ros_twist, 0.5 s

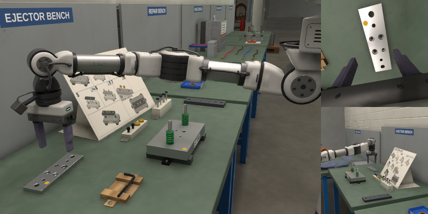R 756 447 89, -1 0 -100, 96 28 -1, 76. Base. Camera 116 870 435, 54 -78 -32, -83 -56 -2

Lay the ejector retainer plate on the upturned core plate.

twist: {linear: {x: -0.001, y: 0.000, z: 0.000}, angular: {x: 0.00, y: 0.00, z: 0.00}}
gripper: {position: 0.076}
cmd_vel: {linear: {x: 0.012, y: 0.018}, angular: {z: 0.000}}
